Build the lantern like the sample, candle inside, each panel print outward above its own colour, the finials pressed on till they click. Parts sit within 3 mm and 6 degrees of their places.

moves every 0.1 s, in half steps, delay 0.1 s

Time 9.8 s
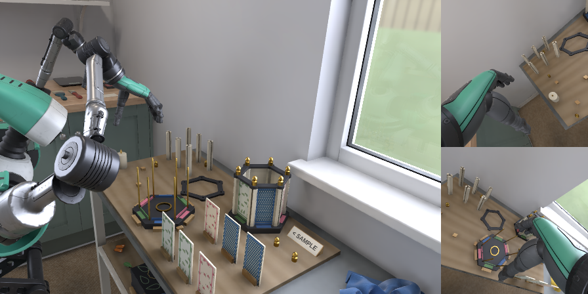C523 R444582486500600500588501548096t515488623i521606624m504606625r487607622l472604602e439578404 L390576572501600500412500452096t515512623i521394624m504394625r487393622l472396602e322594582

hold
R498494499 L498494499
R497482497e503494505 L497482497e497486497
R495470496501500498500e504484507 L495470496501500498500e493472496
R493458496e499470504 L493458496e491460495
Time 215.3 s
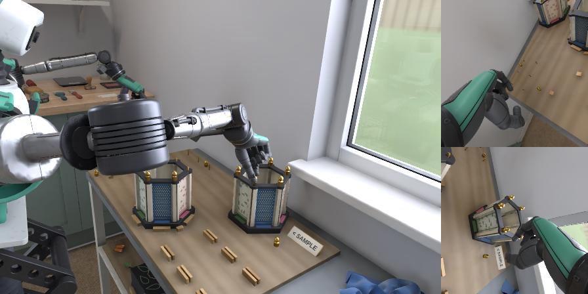C523 R531606451535594496514499599016t515525625i515569625m506544574r490540566l479539560e474549358 L420601576500600500400500500022t517479606i517427608m506457574r490460566l479461560e320566546

R565542483499442498500e521572527
R556560487499450496500
R539590488499462496500
R525598493501474496500
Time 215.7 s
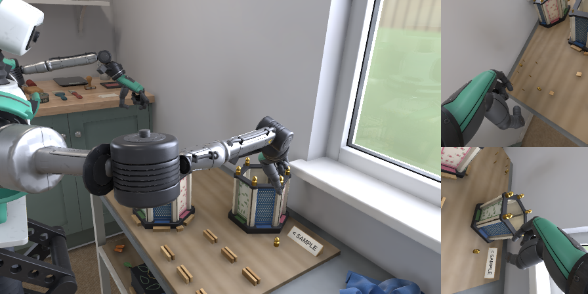C523 R544616449536593509477500597016t515525625i515569625m506544574r490540566l479539560e478563365 L420601576500600500400500500022t517479606i517427608m506457574r490460566l479461560e320565546

R513608498501486498500
R506602500501494498500e503546526
R501590498e501538519
R498566499e502530515
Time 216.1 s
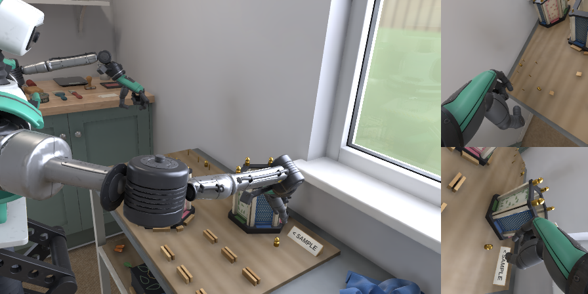C523 R547637448536593513467499595016t515525625i515569625m506544574r490540566l479539560e479573370 L420601576500600500400500500022t517479606i517427608m506457574r490460566l479461560e320565546

R498546499
R500522500
hold
hold
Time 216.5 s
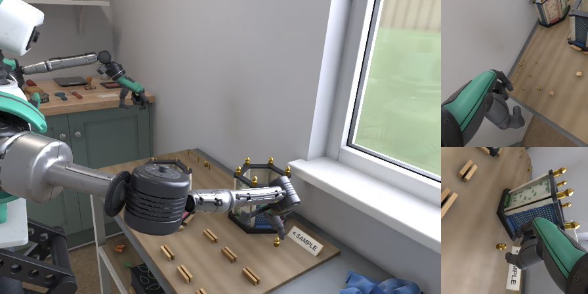C523 R547646448536592513468500595016t515525625i515569625m506544574r490540566l479539560e478576371 L420601576500600500400500500022t517479606i517427608m506457574r490460566l479461560e320565546

hold
hold
R500516500498498499500t500504500i500498500
R500530500t500506500i500496500
R498536499t500506500i500496500
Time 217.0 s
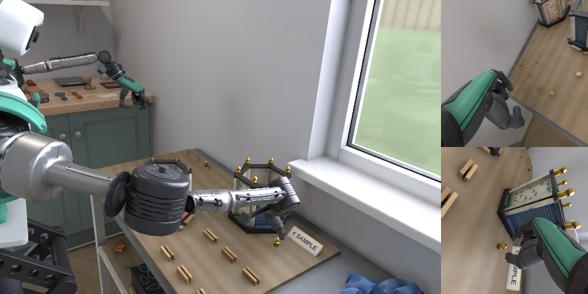C523 R547647448536592512467500594015t515526625i515568625m506544574r490540566l479539560e478577372 L420601576500600500400500500022t517479606i517427608m506457574r490460566l479461560e320565546

R498528499t500505500i500496500
R498516499498500499500t500505500i500496500
R500504500t500505500i500496500
Rt500505500i500495500
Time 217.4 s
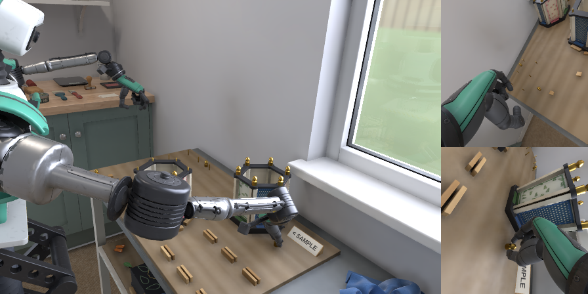C523 R547653448536592512467501594006t515533625i516564625m506544574r490540566l479539560e478580374 L420601576500600500400500500022t517479606i517427608m506457574r490460566l479461560e320565546

Rt500505500i500495500
Rt500504499i500497499
Rt501510496i501492497m500500498r500500498l500500498
Rt501515494i502486495m500500497r500500497l501500497
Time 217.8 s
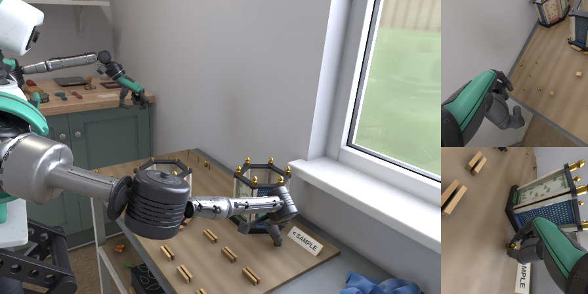C523 R547653448536592512467501594002t515535625i515561626m506544574r490540566l479539560e478580374 L420601576500600500400500500022t517479606i517427608m506457574r490460566l479461560e320565546

Rt502516494i503485495
Ri503485495m500500497r500500497l501501497
R500498500m500500497r500500497
R500494500m500500497l500500498
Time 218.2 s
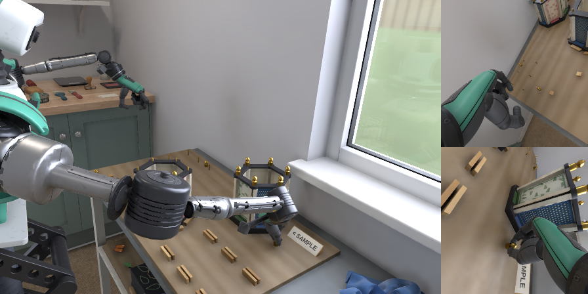C523 R547653448536592512467501594000t515537624i516560625m506544571r490540563l479540557e478580374 L420601576500600500400500500022t517479606i517427608m506457574r490460566l479461560e320565546

R500478500m500500497r500500497l500500498
R500458500
R498432501m500500497r500501497l500501498e504462480
R495414503e502452478
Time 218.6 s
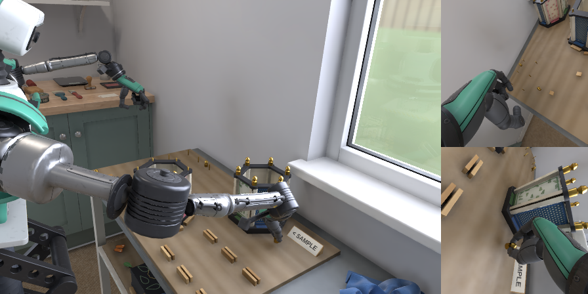C523 R546647448536592511467501594000t515537624i517560625m506544567r491540559l479540554e478576371 L420601576500600500400500500022t517479606i517427608m506457574r490460566l479461560e320565546

R493398502m500500497l500501498e501448475
R491392504m500500497r499501499e500450479
R486392506e497452480
R480396513e494452484
